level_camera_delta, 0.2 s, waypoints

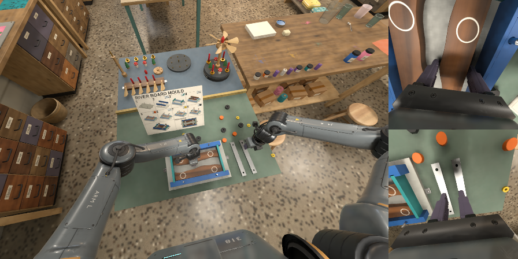R 326 755 211, 0 100 0, 98 0 20, 26. L -12 854 152, 0 100 0, -20 0 98, 66. Base. Head -12 67. Camera 1707, 0 92 39, 100 0 0

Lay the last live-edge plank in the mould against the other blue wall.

R500500500500500500500 L500500500500500500506 B500500500
